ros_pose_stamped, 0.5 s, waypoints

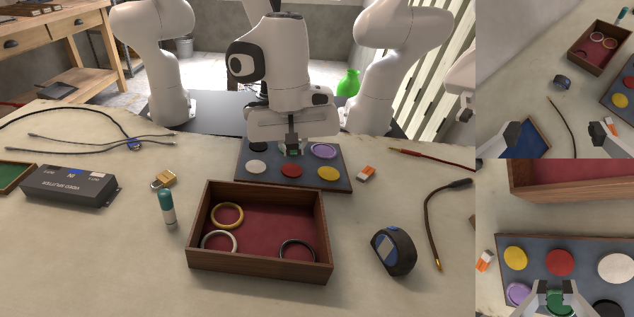R 408 61 79, 17 19 -97, -4 -98 -20, 16. L 539 334 248, 50 -47 -73, -77 -63 -13, 80. Camera 903 -24 444, -77 -7 -63, -10 100 1
right_pose: {position: {x: 0.4083, y: 0.0613, z: 0.0790}, orientation: {x: -0.991, y: 0.027, z: -0.084, w: 0.100}}
right_gripper: {position: 0.0161}
left_pose: {position: {x: 0.5388, y: 0.3340, z: 0.2480}, orientation: {x: 0.830, y: -0.419, z: 0.354, w: 0.102}}
left_gripper: {position: 0.0800}

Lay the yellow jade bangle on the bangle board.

right_pose: {position: {x: 0.5551, y: -0.0450, z: 0.0868}, orientation: {x: -0.997, y: 0.012, z: -0.053, w: -0.055}}
left_pose: {position: {x: 0.5390, y: 0.3339, z: 0.2479}, orientation: {x: 0.830, y: -0.419, z: 0.354, w: 0.102}}
